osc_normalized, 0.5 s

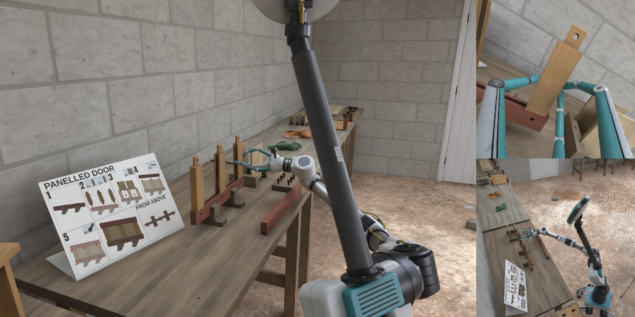R 1019 -217 992, 80 60 -1, 60 -80 -3, 35, tips 0 -39 198, 10 14 196, -4 15 195. Base. Camera -296 533 1439, 84 -47 -28, -49 -87 0

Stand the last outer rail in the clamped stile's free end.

[0.001, -0.003, -0.030, 0.000, 0.006, 0.003, 0.77, 0.000, -0.015, 0.018, -0.129, 0.059, -0.044, 0.156, 0.056, -0.056, 0.000, 0.000, 0.000]
